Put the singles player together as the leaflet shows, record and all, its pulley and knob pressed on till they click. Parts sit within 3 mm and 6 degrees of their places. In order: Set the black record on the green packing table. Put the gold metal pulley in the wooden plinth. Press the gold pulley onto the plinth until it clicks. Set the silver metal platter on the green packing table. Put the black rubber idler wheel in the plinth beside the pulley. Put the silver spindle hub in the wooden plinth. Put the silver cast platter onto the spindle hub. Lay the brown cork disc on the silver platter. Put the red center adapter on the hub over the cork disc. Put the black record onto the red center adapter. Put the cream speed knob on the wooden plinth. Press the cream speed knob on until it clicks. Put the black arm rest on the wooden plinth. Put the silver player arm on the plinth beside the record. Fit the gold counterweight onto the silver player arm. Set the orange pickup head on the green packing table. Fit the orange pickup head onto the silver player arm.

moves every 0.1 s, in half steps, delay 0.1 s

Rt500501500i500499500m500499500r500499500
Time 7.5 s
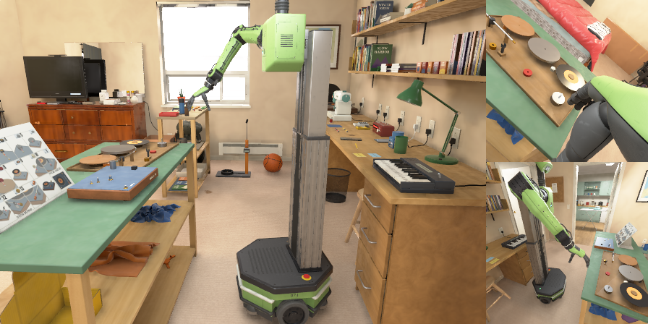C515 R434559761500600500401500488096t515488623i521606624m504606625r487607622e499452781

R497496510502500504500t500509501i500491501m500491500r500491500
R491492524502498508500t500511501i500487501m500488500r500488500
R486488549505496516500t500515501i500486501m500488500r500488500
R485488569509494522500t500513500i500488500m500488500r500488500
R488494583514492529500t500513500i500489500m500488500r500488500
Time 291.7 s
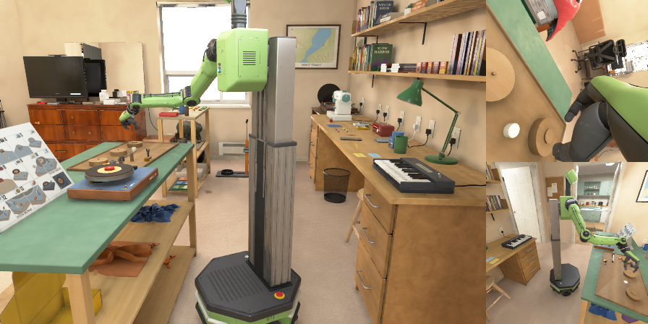C515 R341582726513581558403499523022t515521624i515572625m506543574r490540566e431535702

hold
R500514500500496500500
R498532498500490500500
R500552498498484500500
R500558498498482500500
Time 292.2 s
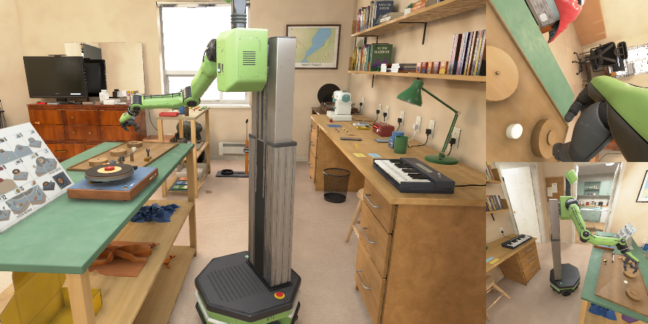C515 R341585726512581558402499520022t515521624i515572625m506543574r490540566e432536702

R502558498498484500500
R502548496498486500500
R502536498498490500500
R502524498500492500500
R502512498500496500500
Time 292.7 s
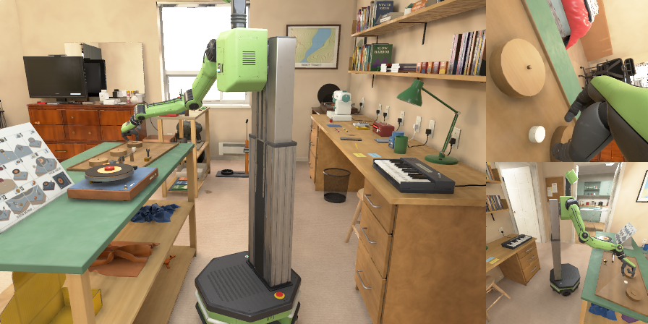C515 R341598726504582558400500507022t515521624i515572625m506543574r490540566e434539700

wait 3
R500500500
hold
R498500500
hold
hold
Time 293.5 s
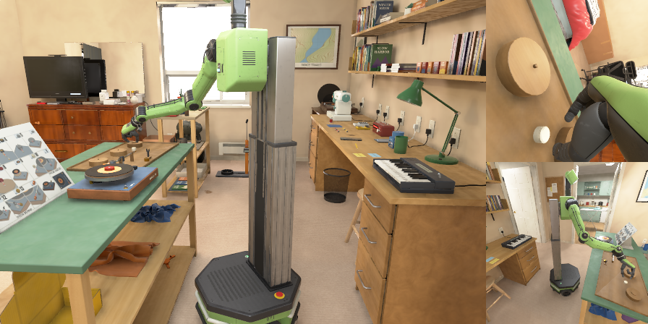C515 R341600726503582558400500506022t515521624i515572625m506543574r490540566e434540700

hold
R500512502500496500500
R500526506500494500500
R500534508500492500500
R501532510500492500500
R502528508500492500500
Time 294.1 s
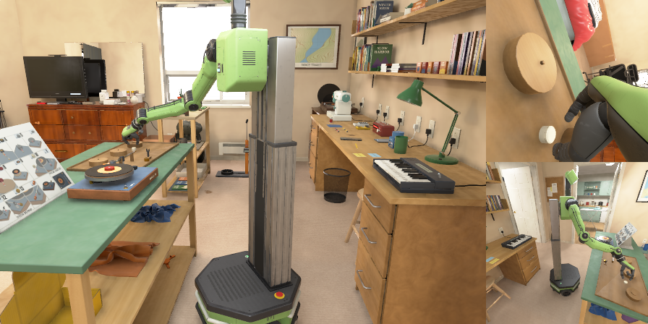C515 R341604727501582558400500502022t515521624i515572625m506543574r490540566e434540698

R502524506
R500520506500496500500
R500516506
R500510504500498500500
R500502500
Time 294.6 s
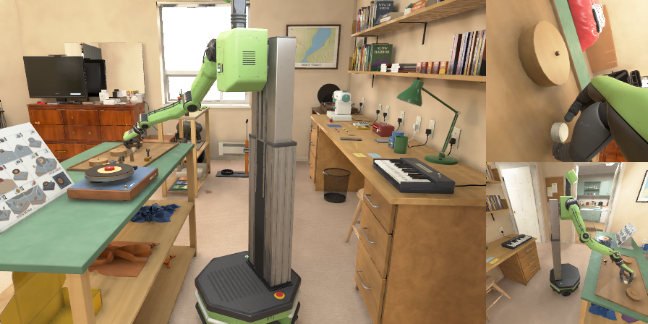C515 R341611729499582557400500497022t515521624i515572625m506543574r490540566e433541696

hold
Rt500504500i500497500
Rt500505500i500496500
hold
Rt500504500i500496500
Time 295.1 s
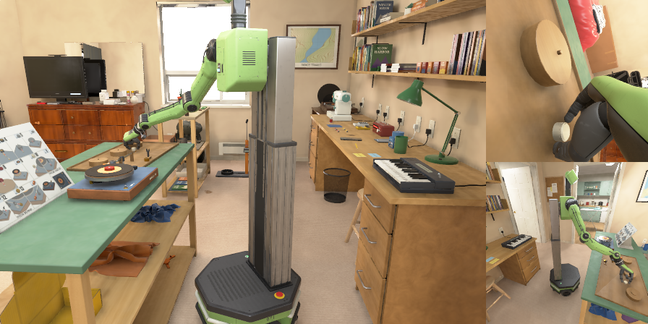C515 R341611729498582557400500497018t515524624i515571625m506543574r490540566e433541696

Ri500496500
Rt500503500
Rt500503500i500496500
Rt500499500i499500500
Rt500503499i500496499r500500499
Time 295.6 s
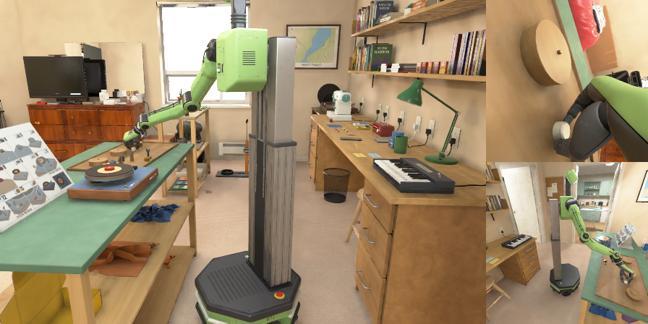C515 R341611729498582557400500497012t515528624i515567625m506543574r490540566e433541696

Rt500507498i501492498m500500498r500500497
Rt501511497i502489497m500500497
Rm500500497r500500497
Rm500500497r500500497
Rm500500497
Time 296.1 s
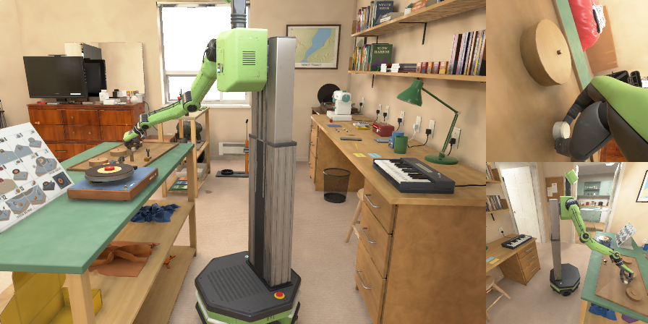C515 R341611729498582557400500497010t515529624i516565625m506543571r490540563e433541696

Rm500500497r500500497
R500498500m500500497r500500497
R500488500500504502500
R500474500500506502500m500500497r500501497
R498464500500510500500
R498458498500512500500
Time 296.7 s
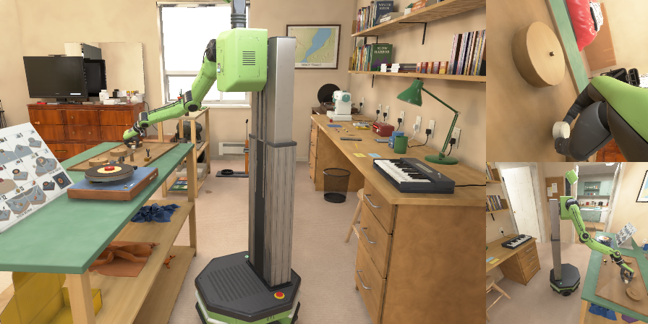C515 R341607729499582557400499500010t515529624i516565625m506543565r490541557e433541697

R496444498500516500500m500501498r500501499
R496432500502520500500
R494424500502522500500
R496428496502520500500
R497440486502514498500
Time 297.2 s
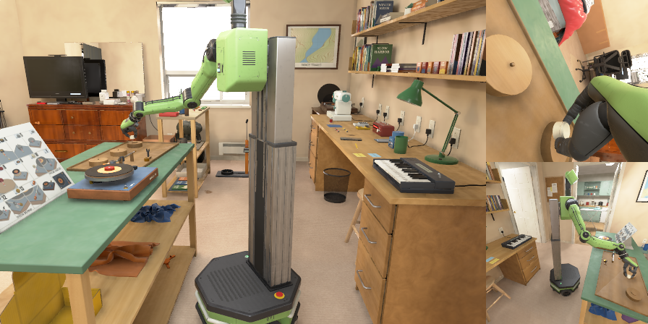C515 R340591729509581558401499516011t515529624i516565625m506544563r490542556e432537701

R503456474
R506470454502494496500
R509486435502484494500
R514504415500476494500
R519516403500468494500
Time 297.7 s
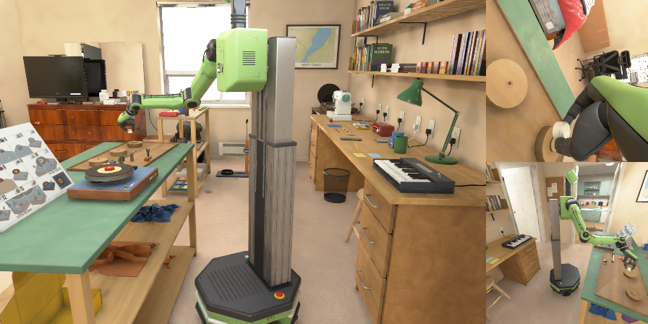C515 R341583718509580559401502513011t515529624i516565625m506544563r490542556e432537701

R525520397500464494500
R529520394500464494500
R535516396498464494500
R539512396498464496500
R543506398498466498500
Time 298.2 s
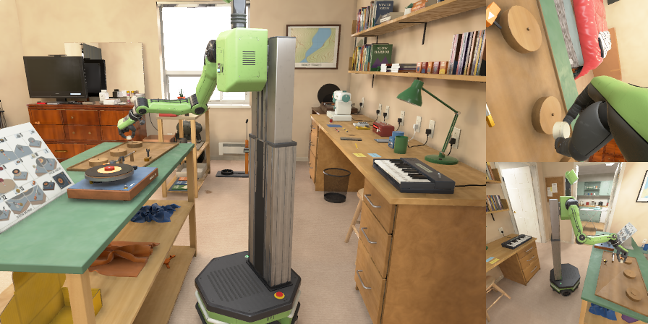C515 R348587692494580559402507482011t515529624i516565625m506544563r490542556e441545698

R549502397496466498500
R553498401496466500500
R557492405496466500500
R560486411496468502500
R562480415496470502500
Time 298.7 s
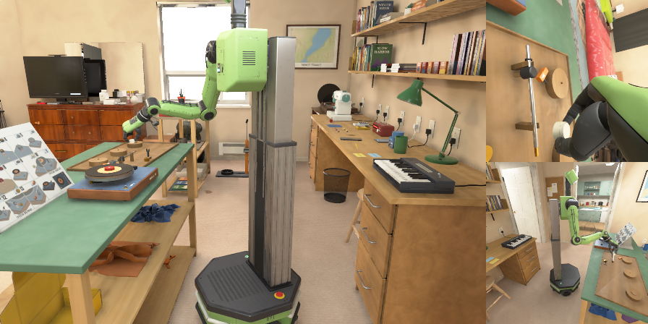C515 R361586667477582553412506452011t515529624i516565625m506544563r490542556e452552694

R558478425496472504500
R551476437496476504500
R544480452496482504500t502510498m500501500r500501500
R536482462496486504500
R527486473498490502500
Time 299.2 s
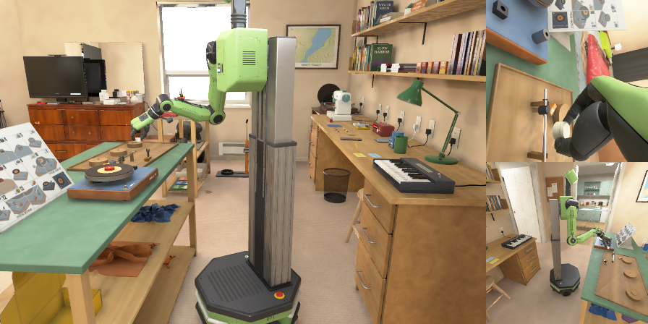C515 R374580650463582544424501435011t516529624i516565625m506545563r490543556e463557690

R517490483498494502500
R508496492
R504498496500498500500
R502500498
hold
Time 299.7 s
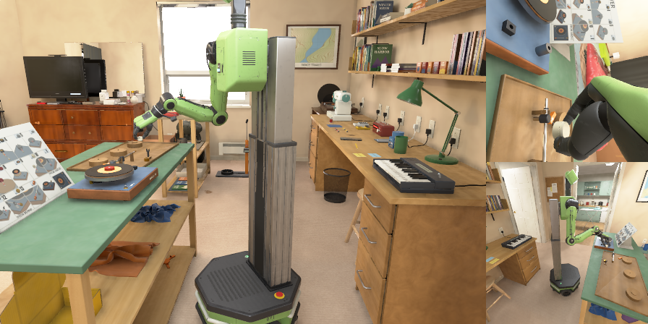C515 R377578647460582541427499431011t517529624i516565625m506545563r490543556e467558689

hold
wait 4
B500500503
B500500511
B501500522
R500500498 B502500534
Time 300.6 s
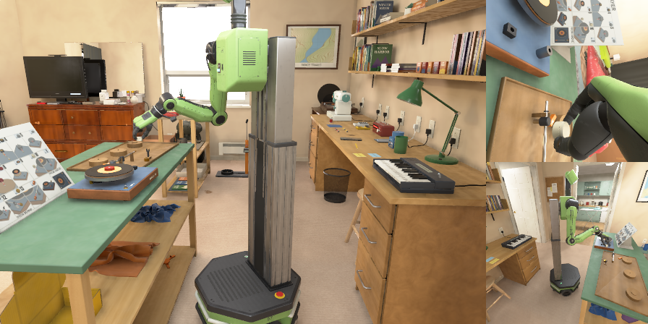C515 R376578645459582541429499430011t517529624i516565625m506545563r490543556e466558688

B503500546
R500500496 B503500556
B503500564
B504500571
B505500577
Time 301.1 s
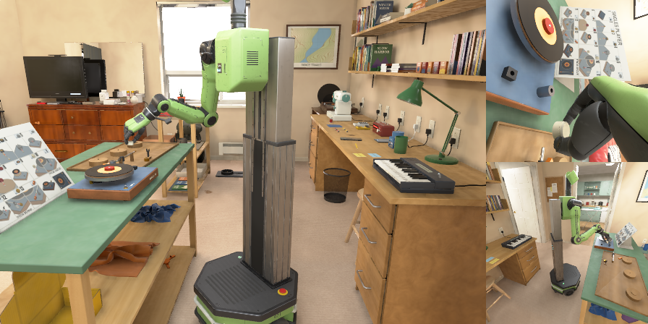C515 R373578619453582532443499418011t517529624i516565625m506545563r490543556e455558679

R500500498 B505500582
Rt500510498 B505500584
B505500584
B505500582
B505500579
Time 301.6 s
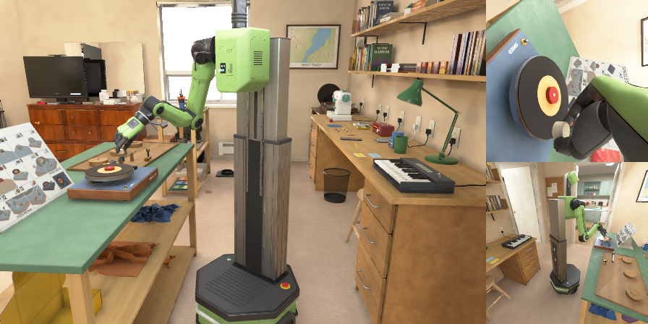C515 R377578580445582518469500405011t516529624i516565625m506545563r490543556e438558661

B505500574
B505500568
B504500560
B503500550
R500500502 B503500538
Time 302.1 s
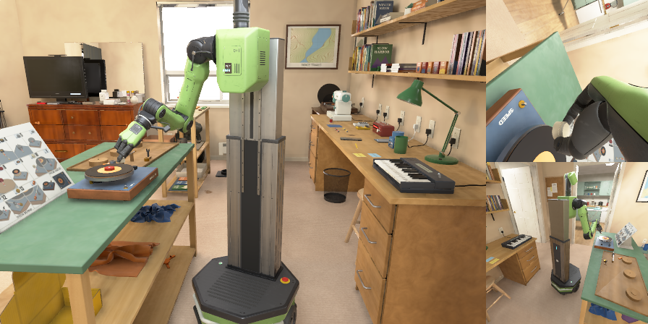C515 R389578548443582504493500400011t516529624i516565625m506545563r490543556e429558641

B502500525
B502500514
R498500502
hold
hold
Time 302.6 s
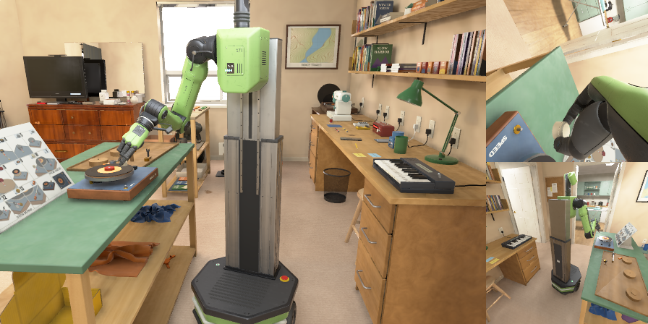C515 R393578541442582500499500400011t516529624i516565625m506545563r490543556e426558634

hold
R500514498500498500500 B500500500
R500530496
R500548498502496498500
R500556500502494498500
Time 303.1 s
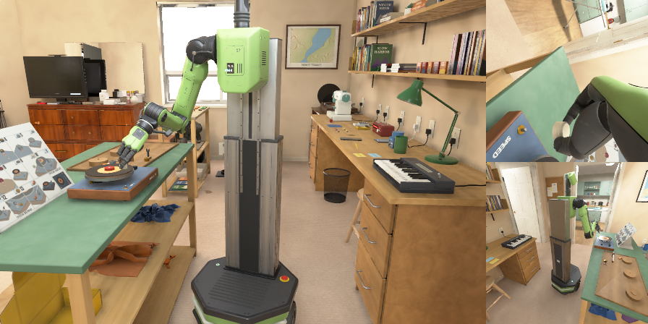C515 R393582540443582499501500400011t516529624i516565625m506545563r490543556e427558635

R500554500
R502546500500496500500
R502532502500496500500t499510497
R502522502
R502512502
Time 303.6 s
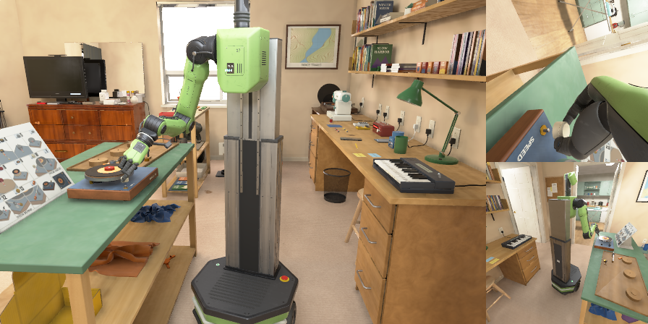C515 R393594540443582498504501400011t516529624i516565625m506545563r490543556e431559636

hold
R502500500500500500500
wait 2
R500504498
R500510498
R502512498500498500500
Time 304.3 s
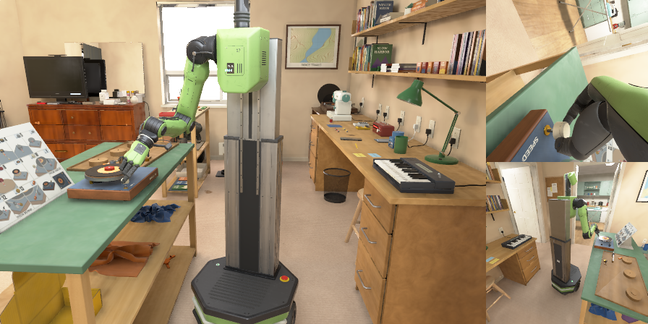C515 R393595540443582498505501400011t515529624i516565625m506545563r490543556e432559637

R502510500
R502510500
R500510500
Rt502510497
hold
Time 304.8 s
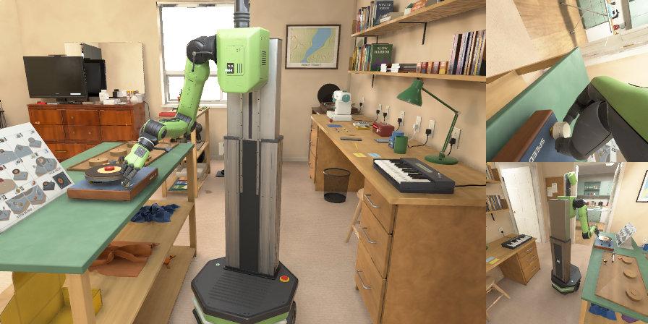C515 R394598540444583497506501400011t515529624i516565625m506545563r490543556e433560637

hold
R500502500
Rt501507498i501493498
Rt500503500i500498500
Rt500499500i500501500
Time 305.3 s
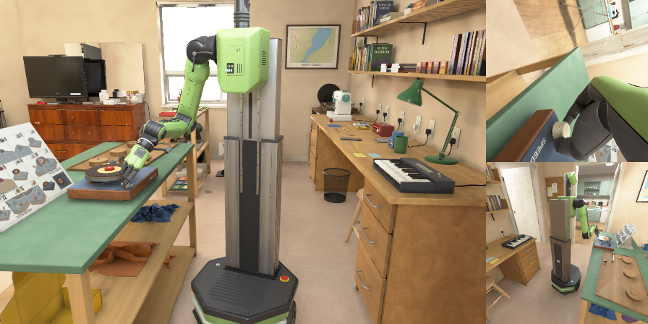C515 R393599540444583497506501400011t516529624i516565625m506545563r490543556e433560637

Rt500498500i500502500
Rt500497500i500503500
Rt500496500i500504500
Rt500496500i500503500m500499502r500499502
Ri500502500m500499505r500499505
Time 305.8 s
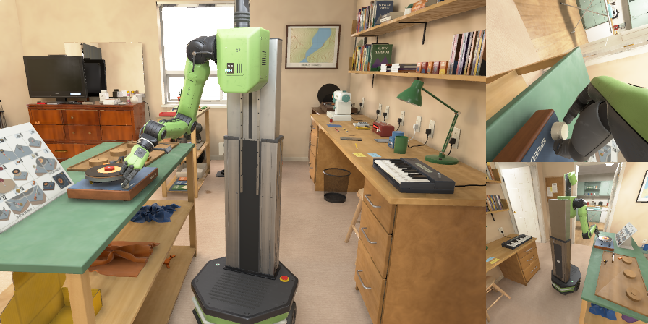C515 R393599540444583497506501400016t516526624i516569625m506545563r490543556e433560637

Ri500501500m500498507r500497506
Rt499499500m500499507r500498506
Rt499499500i499501500m500500506r500499505
R500488500
R500478500500504500500r500500502
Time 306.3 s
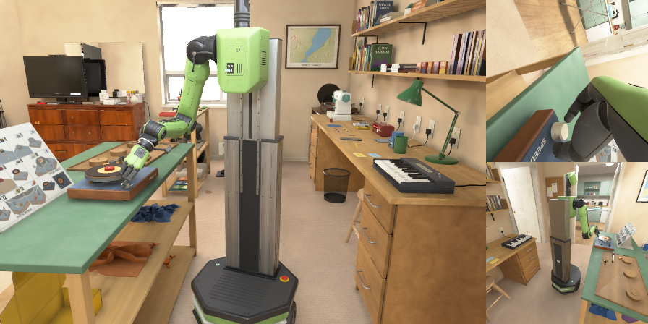C515 R393599540444583497506501400020t515523624i515571625m506543572r490540564e433560637

R500478502500508496500m500500501
R500486506500512492500r500500501
R501494510499516488500
R503496514499522484500
R503496514497526482500
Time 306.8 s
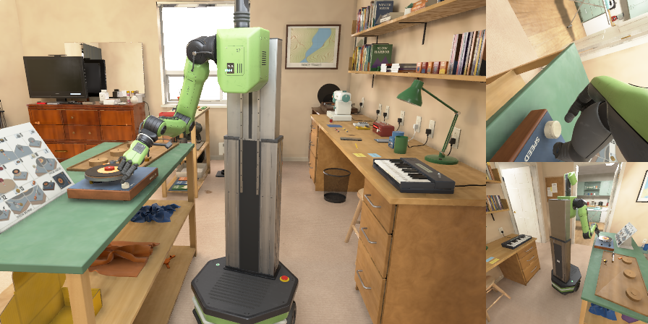C515 R394595541448585501498500400020t515522624i515572625m506543574r490540566e431559636

R501496514497526484500
R501498512497522486500
R503498510499518488500
R502500508500514492500
R500502506500508494500
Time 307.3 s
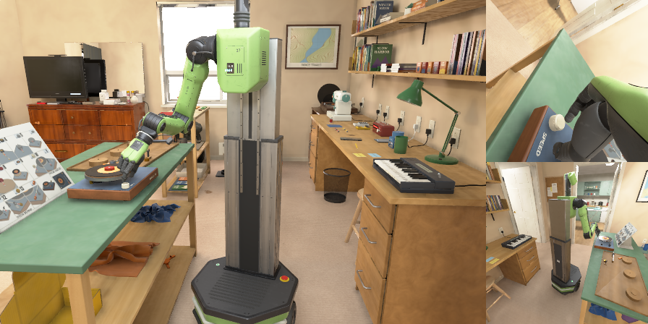C515 R395594545461592509477500403020t515522624i515572625m506543574r490540566e429559636

R500508504
R500514502
R502516500500498500500
R502518502
R502524502502498500500
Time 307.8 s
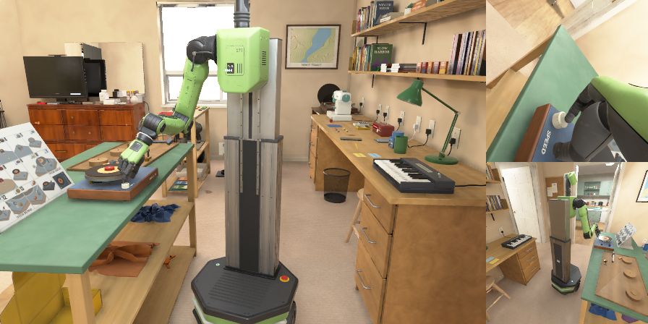C515 R395596546464593509474500403020t515522624i514571625m506543574r490540566e430558637

R502528504i501501501
R504532504504498498500
R504536504506498498500i501502501
R504538506i501503501
R506538504
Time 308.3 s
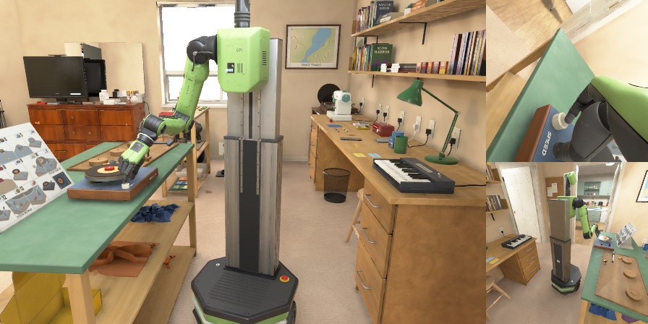C515 R395597545462592506476497403019t515522624i514570624m506543574r490540566e430558638

Ri502504502
R506536504510500495500
R506534504i502505502
R504524504510502495500i502506502
R502512502510504495500
R500500500508504498500i503505502
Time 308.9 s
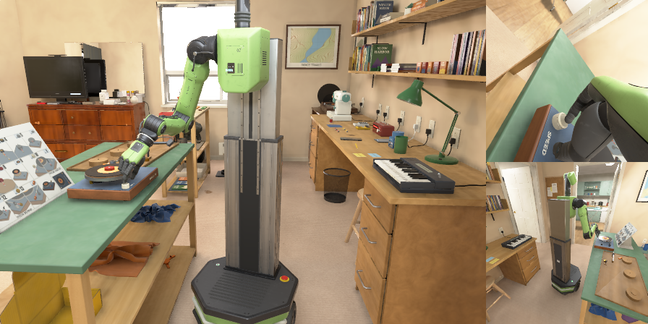C515 R395596546462592506476497403020t515522624i514571625m506543574r490540566e430558638

R500490500
R502490496504498502500
R502492494502494504500i499500500
R502498492502488508500i498497499
R499500490503482512500
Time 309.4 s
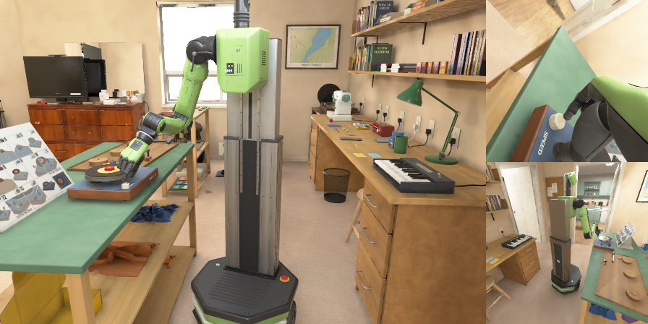C515 R395595545462592509476500403022t515522624i517575627m506543574r490540566e429558636

R499502486503476516500
R499504484503474518500
R499502486503476516500
R499502488501480514500
R499504490501484512500
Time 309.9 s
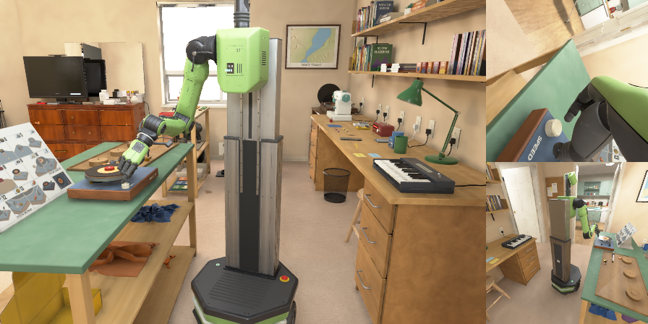C515 R394595542449586503496501400021t515522624i515572626m506543574r490540566e431559636

R500508494500488508500
R500514496500492504500
R500520498500496502500
R500522500500498500500
R500518500
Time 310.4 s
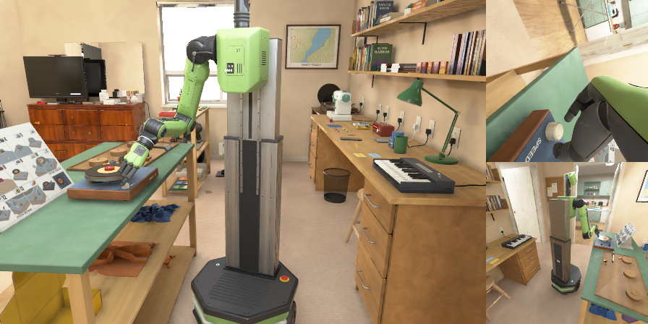C515 R393597540444583498505501400021t515522624i515572626m506543574r490540566e433560636

R500512500
hold
R500500500
Rt500503501i500495500
Rt500504501i500494500
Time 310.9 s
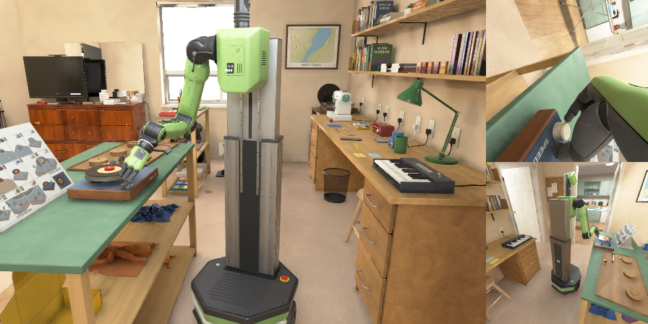C515 R393600540444583497506501400021t515522624i515572626m506543574r490540566e433560636

Rt500504500i500494500
Rt500506500i500494500
Rt500506500i500494500
Rt500505500i500496500
Rt500503499i500495499
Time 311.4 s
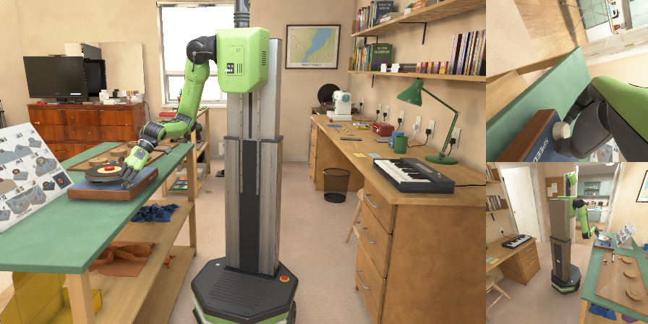C515 R393600540444583497506501400012t515528625i515565626m506543574r490540566e433560636

Rt500507497i501491497m500500498r500500498
Rt501512496i502486495m500500497r500500497
Ri502487496m500500497
Rm500500497r500500497
R500496502m500500497r500500497
R500494502m500500497
R500494500m500500497r500500497
R502492500
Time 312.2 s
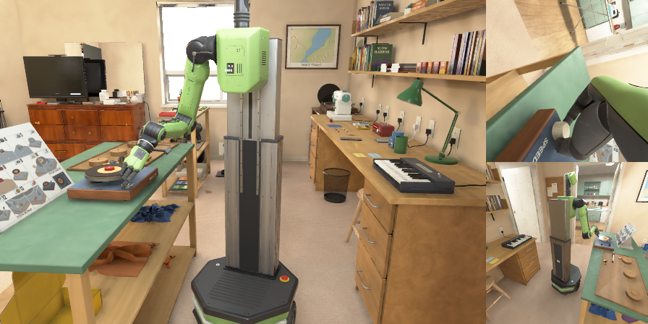C515 R393600540444583498506501400010t515529624i515564626m507544569r490540561e433560636

Rt500511497m500500497r500501497
hold
Rm500500497r500501498
hold
Rt499508498i501491497m500501499r500501499
Rt500503499i501497499m500500501r500500501
Rt500499500i500501500
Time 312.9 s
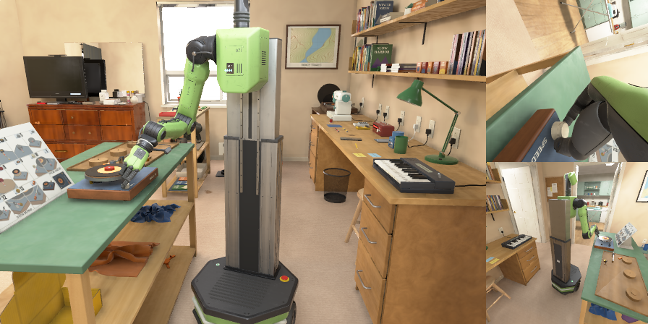C515 R393599540444583498506501400011t516528624i515564626m507544564r490542557e433560636

Rt500498500i500502500
Rt500497500i500503500
Rt500496500i500504500
Rt500495500i500506500m500500504r500499503
Rt499497500m500500506r500499505
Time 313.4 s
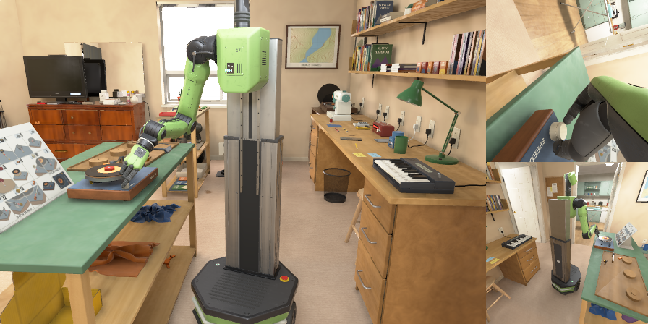C515 R393598540444583497506501400017t516524624i515569626m507544565r490542558e433560636

Rm500500506r500499506
Rm499500505r500500505
R500498500m499500504r500500503
R506488500i500499500r500500502
R510474499
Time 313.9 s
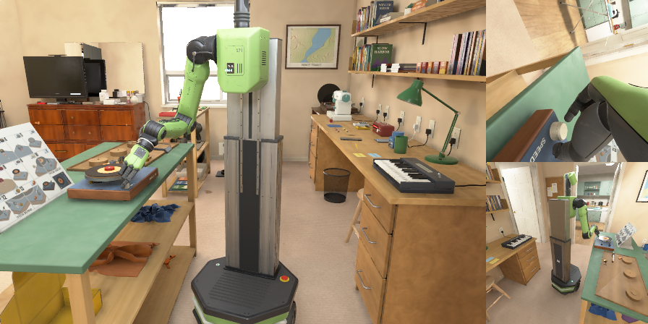C515 R393598540444583498506501400021t515522624i515573626m506543573r490541565e433560636

R514460501
R514448501
R510444499500502500500
R504446496500506500500
R495458488500510498500
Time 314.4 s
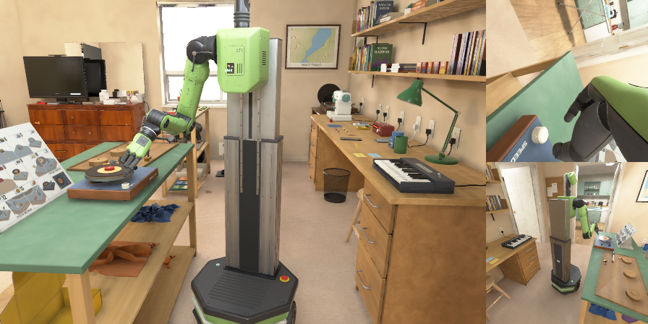C515 R396587540443582498505501400021t515522624i516572626m506543574r490540566e432559636

R487470479498512494500t500504500i500496500
R478488463495518488500i500495499
R471502445493526482500t500503500i500496500
R464512424491530476500t500503499i500496499
R463516410489532473500t500506499i500493499m500500498r500500498
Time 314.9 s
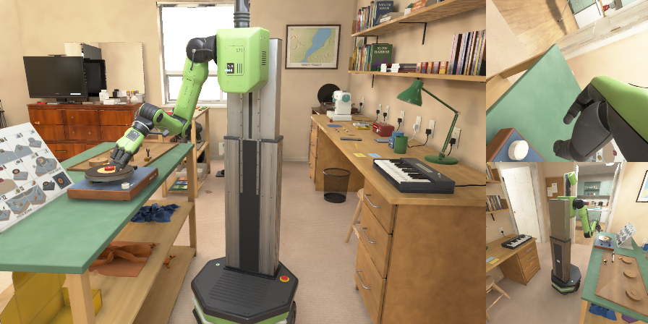C515 R392583531452588504488497401016t515525624i516568625m506543574r490540566e429561624

R467514400488534471500t499500500i499500500m500500501r500500501
R473510395488534469500t500498501m500500501r500500501
R483502395488530471500t500497501r500500501
R493496396488528471500
R499490406491524474500
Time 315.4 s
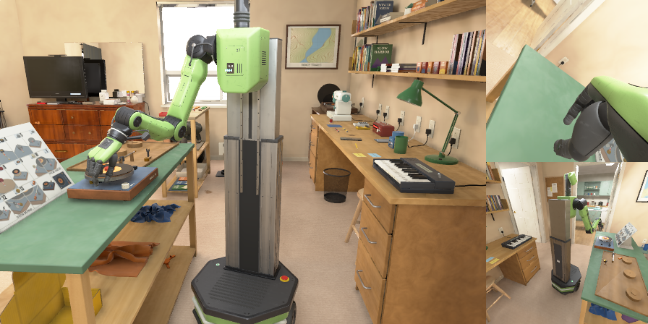C515 R386586505479598505459496409015t515526625i515567625m506543574r490540566e428559595

R504488420493520478500
R507486436493516482500
R507486450493512486500
R506490466495508490500
R505492478498504494500
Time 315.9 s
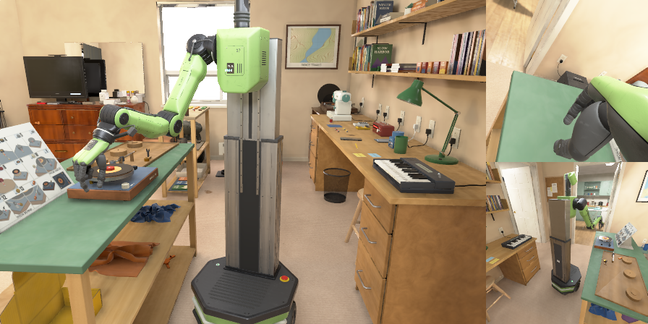C515 R388583487497600501445499417015t515526625i515567625m506543574r490540566e428551575

R503496488
hold
R500500500500500500500
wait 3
B500500496
B500500485
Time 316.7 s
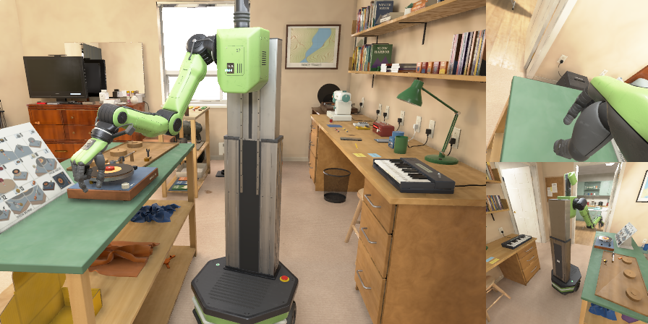C515 R388582484499600501444500417015t515526625i515567625m506543574r490540566e428549572

B500500468
R498500502 B500500452
R498500504500502500500 B500500439
B500500431
R500498502 B500500428
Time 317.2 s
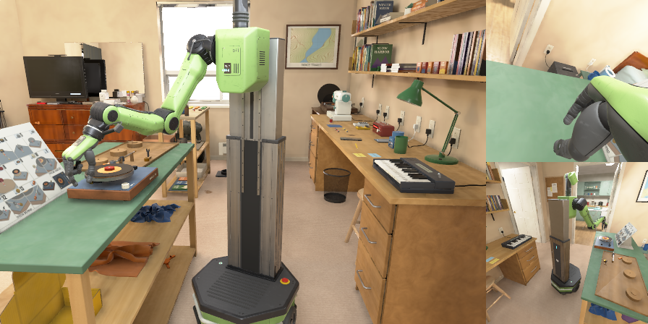C515 R373582500499600501434500425015t515526625i515567625m506543574r490540566e423549582

R500498500 B500500430
B500500436
B500500446
B500500461
R502500498500500500500 B500500477
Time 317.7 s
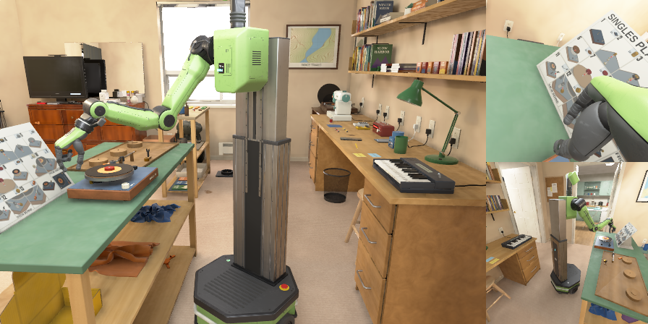C515 R349582535500600501418500443015t515526625i515567625m506543574r490540566e417549602

R502500496 B499500490
R502500496 B496500490
B491500480
R500498504 B485500466
B481501454
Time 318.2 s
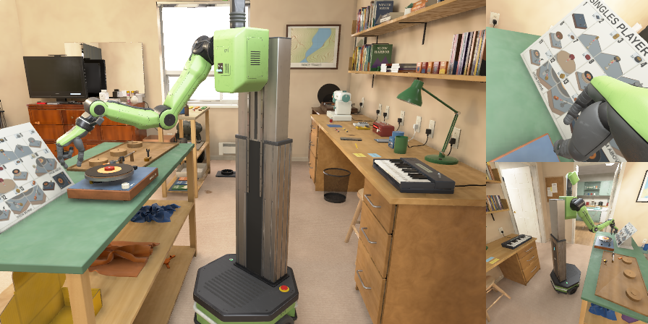C515 R345582545500600501414501449015t515526625i515567625m506543574r490540566e417549609

B477501443
R502500502 B473502435
R500500500 B470502428
B468502423
R502498502 B467502420
